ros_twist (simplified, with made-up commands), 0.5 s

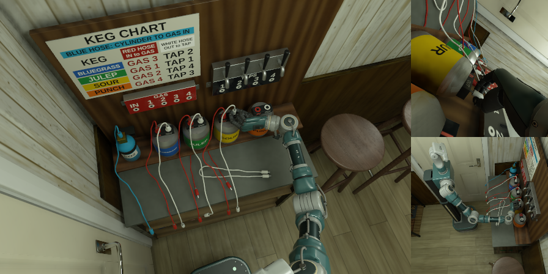R 702 -268 1033, 93 34 -11, -34 94 -2, 10, tips 16 34 124, 23 60 125, 6 59 124, -10 43 56, -22 42 51. Base. Camera 185 48 2057, 40 -14 -91, -34 -94 0

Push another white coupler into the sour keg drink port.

twist: {linear: {x: -0.001, y: -0.001, z: -0.020}, angular: {x: 0.03, y: 0.02, z: 0.00}}
gripper: {position: 0.000}
thumb: {thumb_x: 0.000, thumb_y: 0.000, thumb_z: 0.000}
index: {index_x: 0.000, index_y: 0.000, index_z: 0.000}
middle: {middle_x: 0.000, middle_y: 0.000, middle_z: 0.000}
ring: {ring_x: 0.000, ring_y: 0.000, ring_z: 0.000}
little: {little_x: 0.000, little_y: 0.000, little_z: 0.000}
cmd_vel: {linear: {x: 0.000, y: 0.000}, angular: {z: 0.000}}
